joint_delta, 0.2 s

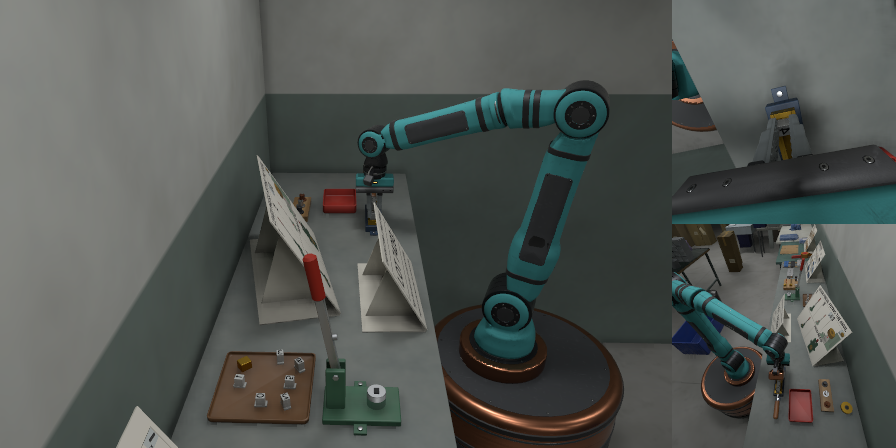R joints 26 -14 124 4 71 67, 451 -173 54, 0 7 -100, 100 -7 0, 16. Base. Camera 599 1356 795, -2 -89 -45, -100 3 -1

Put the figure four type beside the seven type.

R504502503500494496493 B500500500
